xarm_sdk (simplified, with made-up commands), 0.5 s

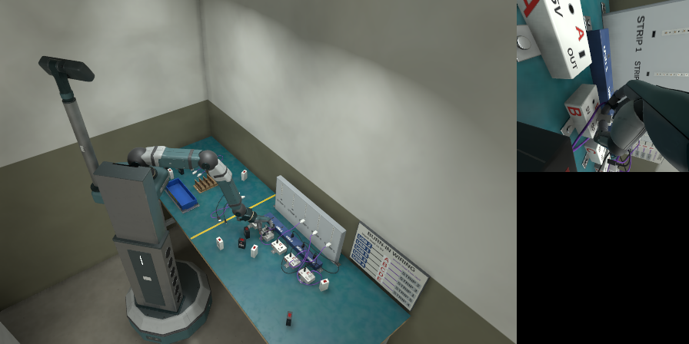R 110 -654 33, -45 -50 -74, 73 -68 2, 3, tips 14 35 106, 18 61 109, 6 45 63. Base. Camera -1210 -834 1617, 75 14 -65, 20 -98 1
arm.set_servo_cartesian([109.6, -654.3, 32.6, 178.8, 42.1, 46.4])
arm.set_gripper_position(27)
arm.move_thumb(13.7, 35.3, 105.6)
arm.move_index(18.0, 61.4, 109.0)
arm.move_middle(6.4, 45.3, 62.7)
base.move(0.0, 0.0, 0.0)

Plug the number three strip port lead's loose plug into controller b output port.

arm.set_servo_cartesian([108.1, -653.6, 22.3, 179.1, 41.9, 46.7])
arm.set_gripper_position(0)
arm.move_thumb(21.1, 61.3, 86.9)
arm.move_index(23.9, 35.8, 89.1)
arm.move_middle(6.4, 44.7, 62.7)
base.move(-0.2, 0.0, 0.0)
